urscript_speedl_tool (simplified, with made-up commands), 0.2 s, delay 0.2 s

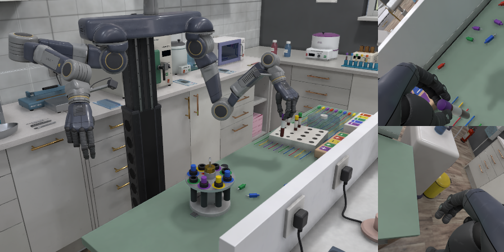R -301 431 895, 0 100 0, 23 0 -97, 45, tips 15 17 124, 24 77 125, 7 77 126, -10 40 66, -21 39 60. L 382 495 1320, 0 100 0, -52 0 86, 10, tips 15 -35 124, 24 -60 125, 7 -60 125, -10 -41 58, -22 -41 52. Base. Camera 677, -1 38 93, 100 2 0

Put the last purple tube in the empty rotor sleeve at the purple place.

right: speedl(in_tool([0.000, 0.000, 0.000, 0.00, 0.00, 0.00]), a=5)
right: rq_move(134)
right: set_thumb([0.000, 0.000, 0.000])
right: set_index([0.000, 0.000, 0.000])
right: set_middle([0.000, 0.000, 0.000])
right: set_ring([0.000, 0.000, 0.000])
right: set_little([0.000, 0.000, 0.000])
left: speedl(in_tool([0.215, -0.102, -0.034, 0.00, 0.00, 0.00]), a=5)
left: rq_move(255)
left: set_thumb([0.000, 0.000, 0.000])
left: set_index([0.000, 0.000, 0.000])
left: set_middle([0.000, 0.000, 0.000])
left: set_ring([0.001, -0.007, -0.006])
left: set_little([0.000, 0.000, 0.000])
set_base([0.000, 0.000, 0.00])
